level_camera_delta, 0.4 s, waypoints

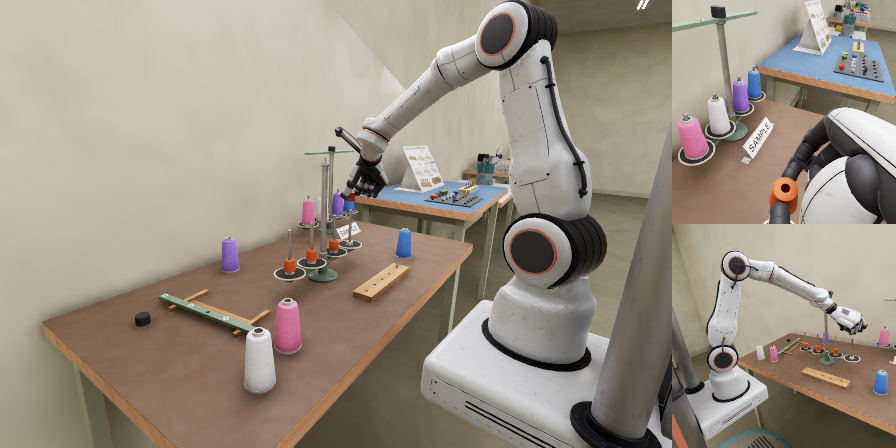R 53 225 1151, -42 87 25, 51 0 86, 13, tips 24 41 155, 25 88 157, 9 64 89, -14 60 80, -31 59 73. Base. Camera 458, 1 27 96, 100 -3 0

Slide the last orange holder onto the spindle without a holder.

R505588502502499500487t501509497i501491496m500500500r500500500l501500501 B500500500
